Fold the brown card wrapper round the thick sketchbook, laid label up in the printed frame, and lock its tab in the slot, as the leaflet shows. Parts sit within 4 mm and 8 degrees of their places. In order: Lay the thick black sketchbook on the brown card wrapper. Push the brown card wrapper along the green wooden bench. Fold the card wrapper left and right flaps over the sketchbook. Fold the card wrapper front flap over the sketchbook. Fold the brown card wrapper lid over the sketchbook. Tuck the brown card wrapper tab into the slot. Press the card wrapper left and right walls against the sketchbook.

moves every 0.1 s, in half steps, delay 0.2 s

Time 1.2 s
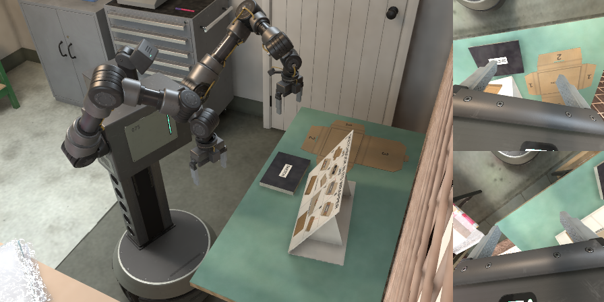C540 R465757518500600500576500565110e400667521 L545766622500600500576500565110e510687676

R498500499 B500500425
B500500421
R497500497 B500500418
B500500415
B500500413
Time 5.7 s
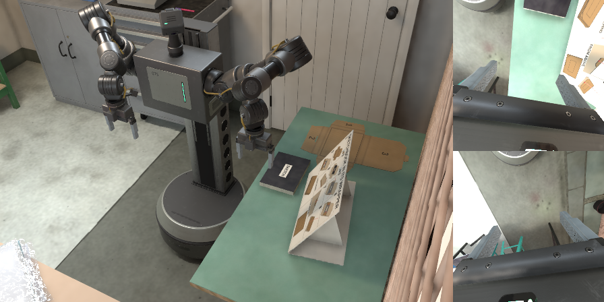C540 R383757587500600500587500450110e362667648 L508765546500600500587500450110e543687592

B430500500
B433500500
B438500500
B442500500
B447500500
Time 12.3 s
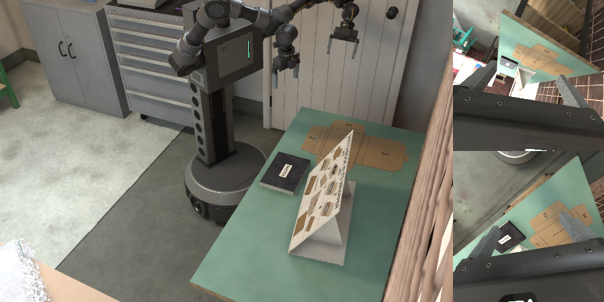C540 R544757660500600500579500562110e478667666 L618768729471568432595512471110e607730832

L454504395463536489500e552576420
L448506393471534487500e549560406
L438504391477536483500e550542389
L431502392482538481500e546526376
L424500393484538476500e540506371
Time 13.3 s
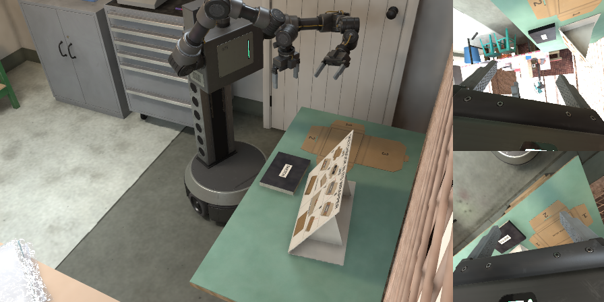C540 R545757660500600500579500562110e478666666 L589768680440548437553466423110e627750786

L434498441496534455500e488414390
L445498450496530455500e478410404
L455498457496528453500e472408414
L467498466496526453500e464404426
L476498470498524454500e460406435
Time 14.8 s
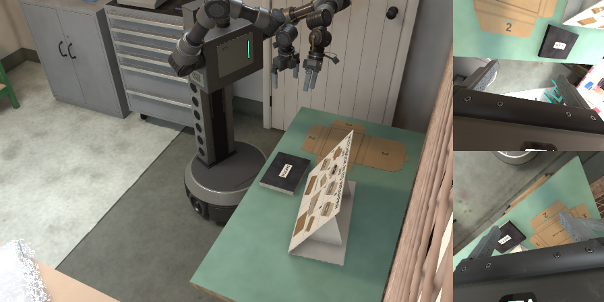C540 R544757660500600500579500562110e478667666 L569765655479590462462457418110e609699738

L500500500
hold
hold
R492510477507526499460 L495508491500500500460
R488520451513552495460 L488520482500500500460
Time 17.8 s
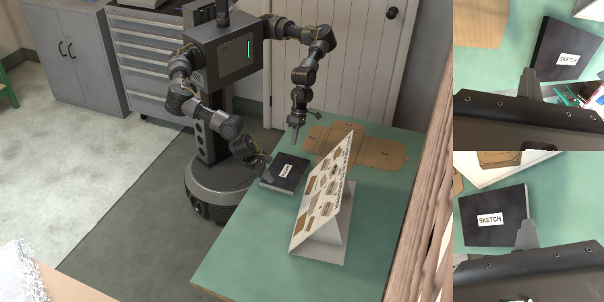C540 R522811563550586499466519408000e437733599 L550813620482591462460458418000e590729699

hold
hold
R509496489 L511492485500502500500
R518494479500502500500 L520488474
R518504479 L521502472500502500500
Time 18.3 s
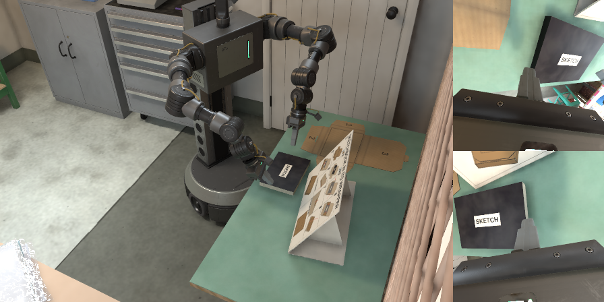C540 R522813563550587498465518408000e437734599 L550814620482591462460458418000e590729699

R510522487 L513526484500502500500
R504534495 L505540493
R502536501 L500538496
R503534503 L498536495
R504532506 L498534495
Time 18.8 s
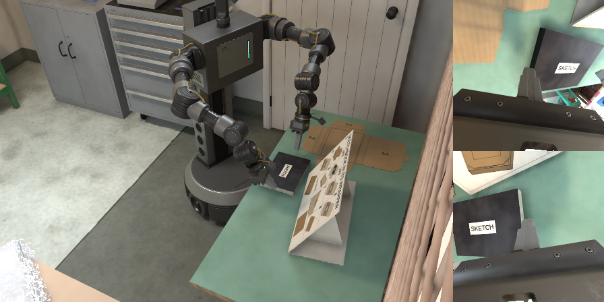C540 R525817559550587498464518408000e443736600 L553817616481591463459458419000e588732697

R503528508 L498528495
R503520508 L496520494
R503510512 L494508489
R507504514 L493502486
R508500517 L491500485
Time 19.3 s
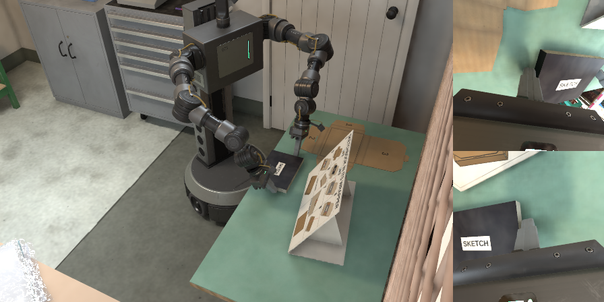C540 R526823561550587498464518408000e443741599 L553824614481591463459458419000e586738695

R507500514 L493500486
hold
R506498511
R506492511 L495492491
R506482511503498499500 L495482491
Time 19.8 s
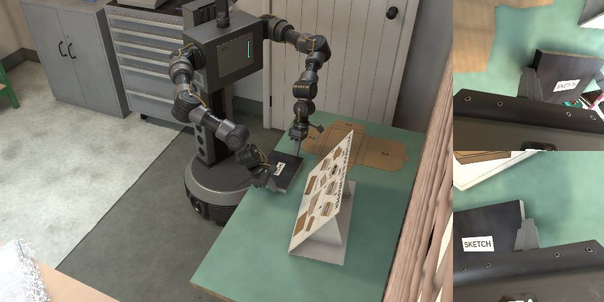C540 R526823563550587496463517409000e443741599 L552824613481591464459459419000e584738693

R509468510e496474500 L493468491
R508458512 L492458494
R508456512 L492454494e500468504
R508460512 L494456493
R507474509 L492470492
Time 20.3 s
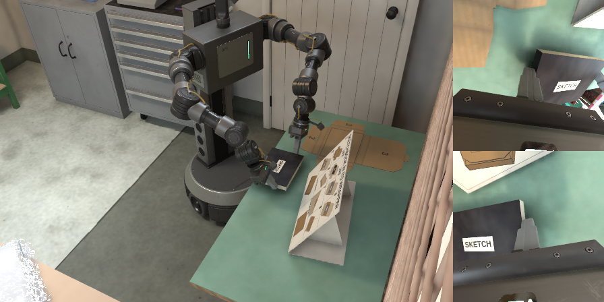C540 R526818563550587496463517409000e442737599 L552819613482592464459460418000e583736694

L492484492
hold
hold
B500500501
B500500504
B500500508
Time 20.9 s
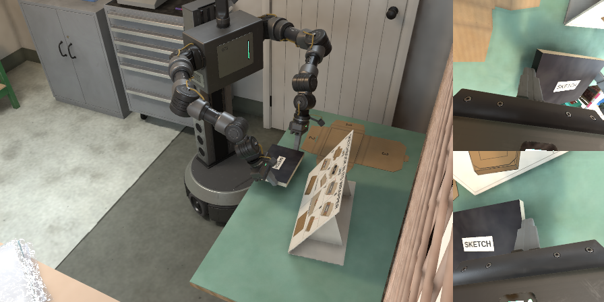C540 R526814562549587496463517409000e442734600 L552815612482592464459460418000e583731694

R508496512 B500500511
B500500514
B500500516
B500500517
B500500516
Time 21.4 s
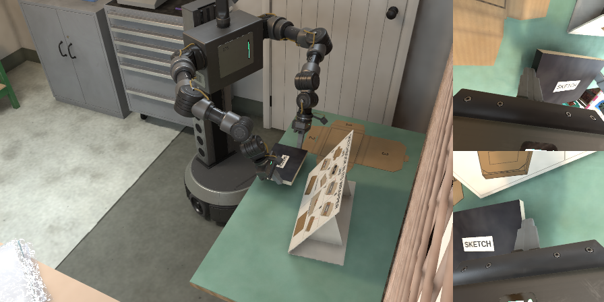C540 R532814564550587498466517408000e446734599 L557815615483592463461460417000e585731697

B500500515
B500500514
B500500511
B500500507
B500500503
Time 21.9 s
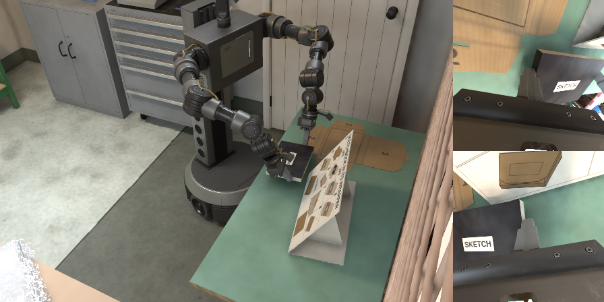C540 R542814568550587500471517406000e454734598 L564815620485592463466460415000e587731704

hold
hold
R515492535 L504490515
R527486559503498497500 L516484539
R542480590 L532478568497502503500
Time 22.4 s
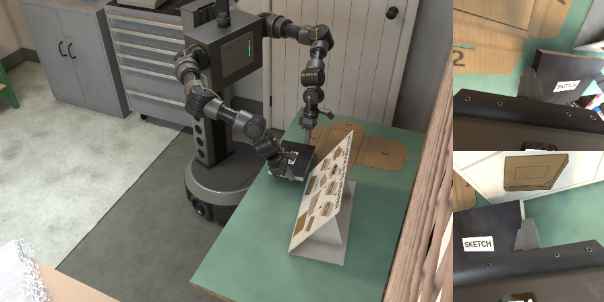C540 R544814569550587501472517406000e456734598 L565815621486592462467460415000e588731705

R550476606503500499500 L540474585
R555474615 L545474593497502503500
R557476616 L547474594
R565480608 L555478589497502503500e563478592
R577484600503498497500 L566482579
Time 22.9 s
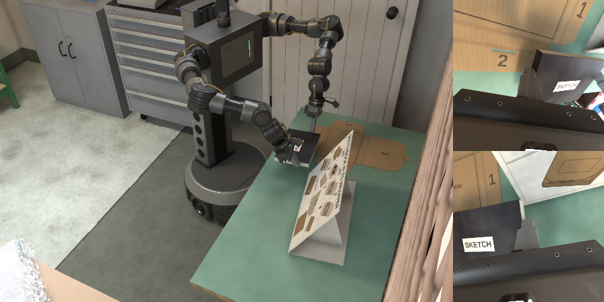C540 R552810587549587500470517406000e459732598 L574811640486592463466460415000e601727719

R594490580 L584490558497502503500
R607498559 L599498538497502503500
R616508534 L607506513
R617516517503498497500 L608512496497502503500
R617522507 L607520485
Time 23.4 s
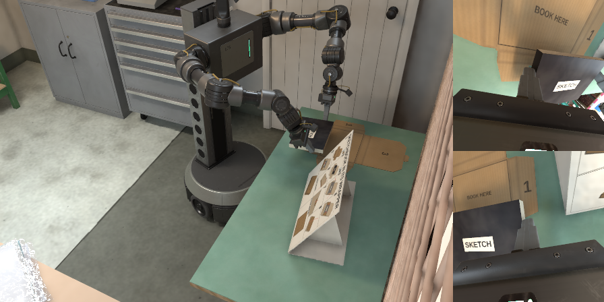C540 R571809604549587500470517406000e474731604 L593810656485591463465460415000e614725738

R612528502503500497500 L604526481497502501500
R601530504 L593530481
R586532507 L579532484496502500500
R564528508501498498500 L556526485496504500500
R546522509 L538520488
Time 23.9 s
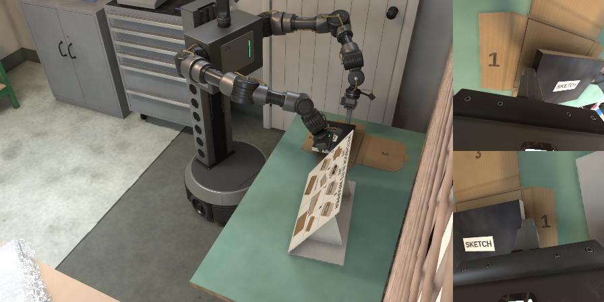C540 R595815603550587500469518407000e500739619 L618816654484592463465460416000e615730739

R528510510501500498500 L518508488
hold
hold
hold
R504506511 L493500491
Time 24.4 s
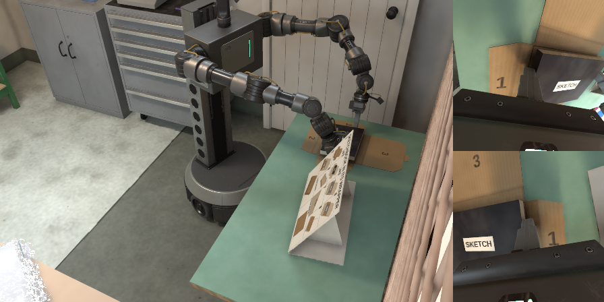C540 R603819602550587499468517407000e512747632 L626821654484592463463460416000e614735736

R506512511 L493508491
R505516513 L493512491
R505512513 L495510491
R505508513 L495506491
R505506513 L494506493
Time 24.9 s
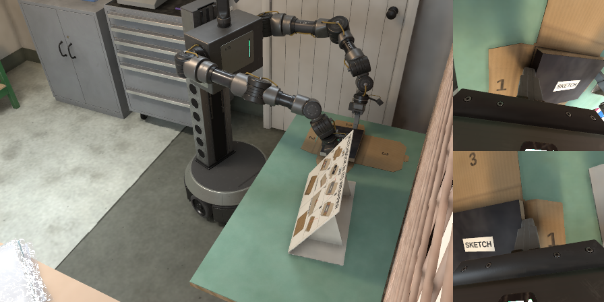C540 R603822602550587499468517407000e512748633 L625823654484591463463460416000e614736735

R503504508 L497504497
R501502503 L499502502
R499500497 L502500510
R492500494 L507496520500500500500
R472498499496502498500 L507492529508500497500e502474510
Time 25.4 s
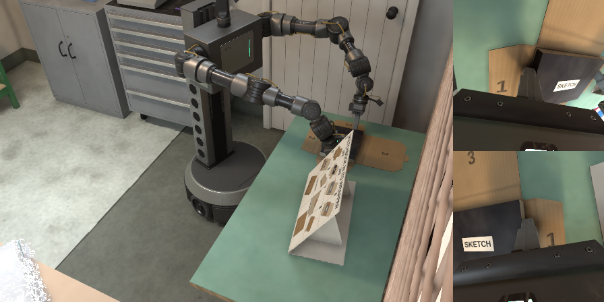C540 R602823602550587499468518407000e512750633 L626823654483591462463459417000e614737736

R452490506492504499500 L502486536517500492500
R435482509486506496500e405470403 L498486540524500489500
R425482507486508496500e407476417 L498486545530500487500
R425486496485508496500 L507494549530500487500e484482476
R428494480484508497500 L514504549532502487500e483494473
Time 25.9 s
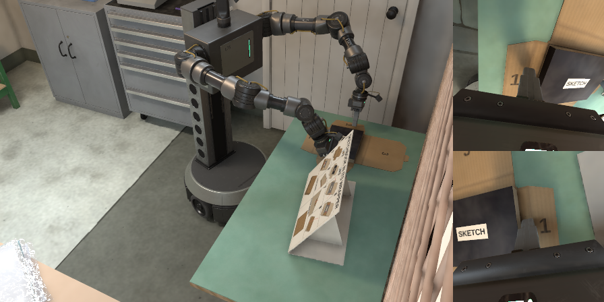C540 R593821602551586493466513407000e501745621 L626821661488595472461469413000e614732737

R441504464484508497500 L516512544532502487500e479506463
R457512458486508498500 L514516534532500486500e470510448
R474516459487506499500 L511514524525500487500e475514457
R485516465 L510512517514500493500
R492514477 L509512515
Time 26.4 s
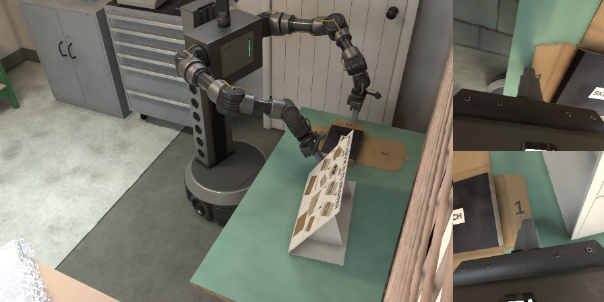C540 R580821596553582479460502408000e485743608 L629823671499600496459496409000e610730730

R498512488 L505512509e504516502
R501512498 L501510503e500518496
R500512500 L499510497
R499508502 L498508499
L500506500
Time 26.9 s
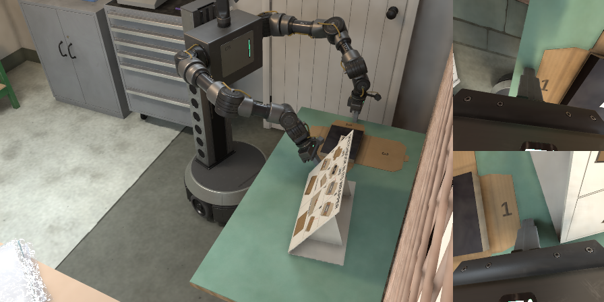C540 R578824592552582476459500409000e484745608 L631825673500600500459500409000e609733727

hold
L500506500502500501500
hold
hold
R502506505 L497506497
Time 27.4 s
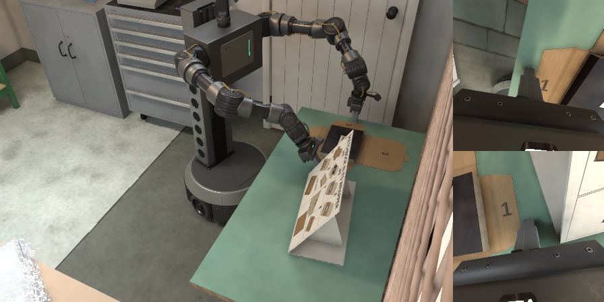C540 R578824592553581476459500409000e484745608 L630826673500600500459500409000e609734727

R505504509 L497504492
R506504511 L494504489
R507504514 L493504486
R506502511 L496502489
hold
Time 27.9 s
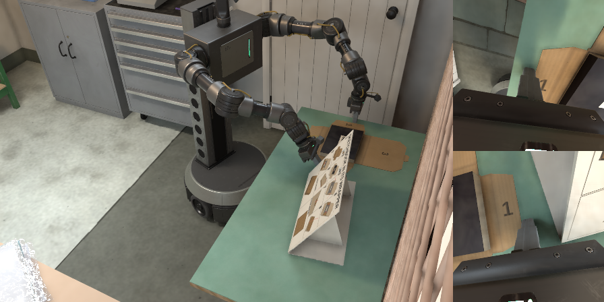C540 R578824593552582476459499409000e484745608 L630826672500600501459501409000e608734726

R505500504 L498500495
R505498504 L498498495
R505496504 L498496495
R505494504 L498494495
R502490505 L498490495
R502490505 L496490494
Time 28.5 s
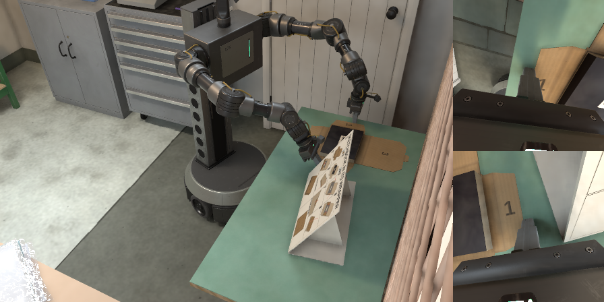C540 R579824593552582476459499409000e485744608 L630825672500600501459501409000e607734725

R501492507 L495492496
R499496506 L493496497
R496498509 L490498498
R492498509 L487498501
R488498512 L481498503
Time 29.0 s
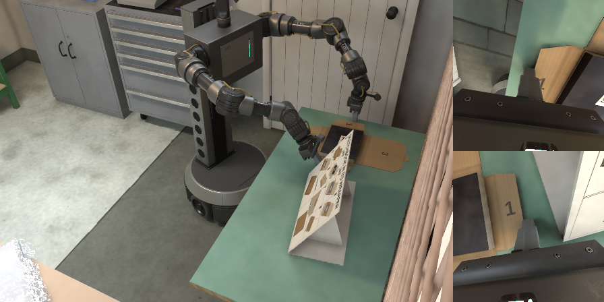C540 R579822594552582476459499409000e485743608 L630824672501600501459501409000e607733725

R483500514 L478498506
R480500515 L473498506
R478498517 L471498507
R475498518 L467498510
R472498520 L465498511
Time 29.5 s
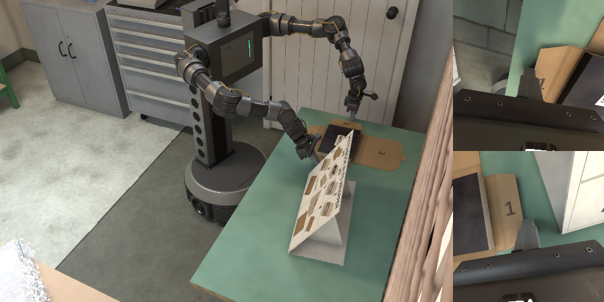C540 R575822595552582476459499409000e481743606 L626824673501600501459501409000e609732728

R470500520 L463498510
R467498521 L462498512
R467498521 L460500511
R467498521 L460500511
R467500521 L460500511
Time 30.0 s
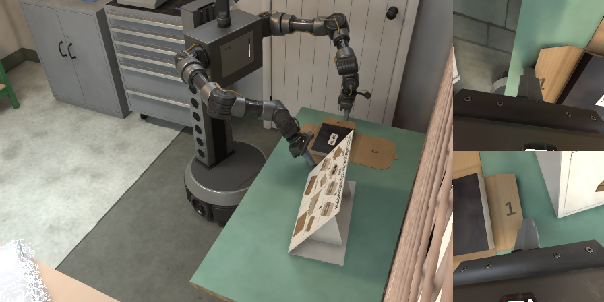C540 R568822598552582476459499409000e475742603 L619824676501600501459501409000e612731732

R467500521 L460498511
R467500521 L460498511
R469500522 L462498512
R472500520 L465498511
R474500519 L467498510
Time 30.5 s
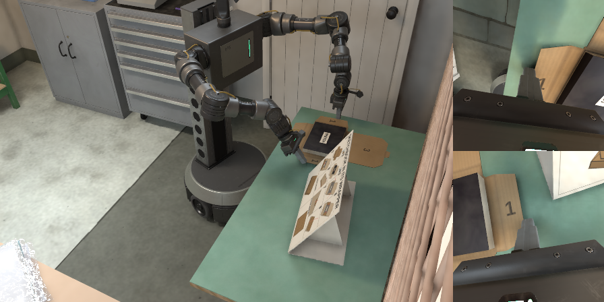C540 R560822602552582476459499409000e469742601 L611824680501600501459501409000e613730735

R478498517 L471498507
R480498515 L473500506
R486500513 L479500504
R488500512 L481500503
R492500509 L485500500
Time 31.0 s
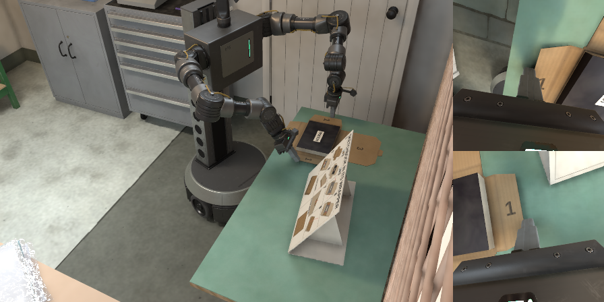C540 R554822605552582476459499409000e464741599 L605824683501600501459501409000e614730737

R494500508 L487498499
R499496506 L491494496
R501492507 L493490495
R501488507 L495488496
R503486508 L494486493
